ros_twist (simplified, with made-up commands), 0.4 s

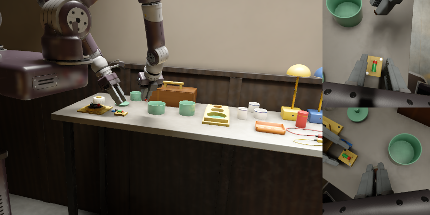R 488 -186 92, 34 42 -84, 79 -62 1, 9. L 457 -83 65, 11 -55 -82, -98 -21 0, 36. Base. Camera -498 -764 379, 86 43 -28, 46 -89 4

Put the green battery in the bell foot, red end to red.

right_twist: {linear: {x: 0.000, y: 0.000, z: 0.000}, angular: {x: 0.00, y: 0.00, z: 0.00}}
right_gripper: {position: 0.000}
left_twist: {linear: {x: -0.003, y: -0.001, z: -0.032}, angular: {x: 0.00, y: 0.00, z: 0.00}}
left_gripper: {position: 0.026}
cmd_vel: {linear: {x: 0.000, y: 0.000}, angular: {z: 0.000}}
